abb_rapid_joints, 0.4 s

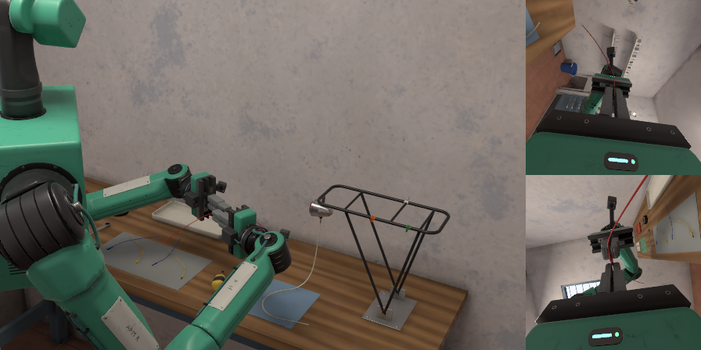R joints 24 -1 -36 90 -82 75 20, 449 181 1017, -39 92 0, 0 0 -100, 3. L joints -9 29 5 117 111 -59 20, 473 206 1017, 38 -92 1, 0 1 100, 5. Torso joints 711. Camera 142 -1233 1796, 26 87 -42, 96 -27 3
T_ROB_R: MoveAbsJ [24.1,-0.9,-36.4,89.9,-81.5,74.6,20.5], vmax, fine, tool0;
T_ROB_R: g_MoveTo 2.9;
T_ROB_L: MoveAbsJ [-8.8,29.1,4.8,117.4,111.0,-59.4,20.0], vmax, fine, tool0;
T_ROB_L: g_MoveTo 5.1;
Set_torso [711.2];

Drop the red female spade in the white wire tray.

T_ROB_R: MoveAbsJ [24.3,-0.9,-36.3,89.8,-81.4,74.6,20.5], vmax, fine, tool0;
T_ROB_R: g_MoveTo 29.9;
T_ROB_L: MoveAbsJ [-8.8,29.1,4.8,117.4,110.9,-59.2,20.1], vmax, fine, tool0;
T_ROB_L: g_MoveTo 0.0;
